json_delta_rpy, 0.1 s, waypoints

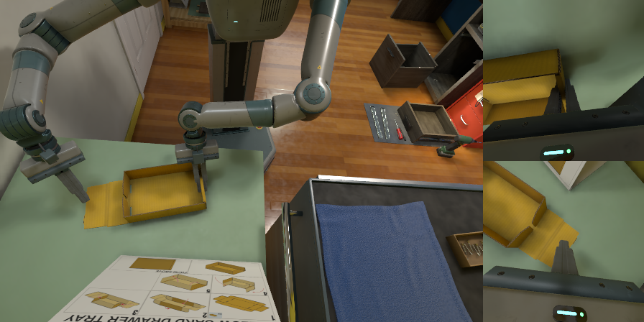R 530 -592 856, 39 15 -91, 45 -89 5, 0. L 532 -243 801, 48 1 -87, -1 100 0, 9. Base. Camera 872 -250 1583, -47 18 -87, 21 97 9

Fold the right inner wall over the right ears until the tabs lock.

{"right": {"position": {"x": 3.8, "y": -23.6, "z": -19.2}, "rotation": {"roll": 2.4, "pitch": -1.8, "yaw": -15.4}}, "left": {"position": {"x": 0.3, "y": -0.2, "z": -2.3}, "rotation": {"roll": -0.3, "pitch": 0.4, "yaw": -0.3}, "grip": 0.00}, "base": {"forward": -0.3, "left": -0.4, "turn_left": 0.0}}
